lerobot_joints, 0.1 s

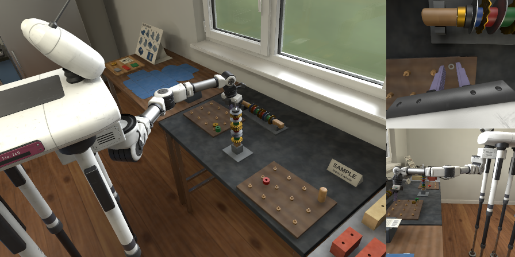R joints -49 89 92 54 93 79 -22, 898 263 46, 16 5 -99, 28 -96 0, 26. Torso joints 680. Base. Camera 167 -838 902, 31 75 -58, 88 -47 -13
{"j1.pos": -49.4, "j2.pos": 88.7, "j3.pos": 92.0, "j4.pos": 54.5, "j5.pos": 93.4, "j6.pos": 78.6, "j7.pos": -21.7, "grip.pos": 24, "t1.pos": 680.0, "forward.pos": 0.0, "left.pos": 0.0, "turn_left.pos": 0.0}

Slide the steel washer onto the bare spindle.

{"j1.pos": -49.3, "j2.pos": 87.5, "j3.pos": 92.7, "j4.pos": 54.5, "j5.pos": 94.1, "j6.pos": 77.3, "j7.pos": -21.9, "grip.pos": 24, "t1.pos": 680.0, "forward.pos": 0.0, "left.pos": -0.2, "turn_left.pos": 0.0}
